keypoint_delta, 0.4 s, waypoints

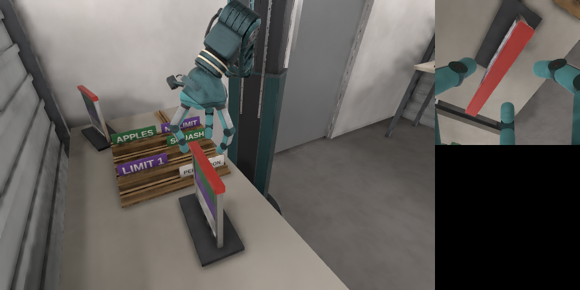R -30 274 423, -1 100 -7, 92 4 40, 69, tips 0 -48 152, 36 21 152, -33 19 152. Base. Camera 519, -1 56 83, 100 1 0

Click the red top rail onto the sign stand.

R516449556475459424481500418t500505500i501501501m497502501 B500500500
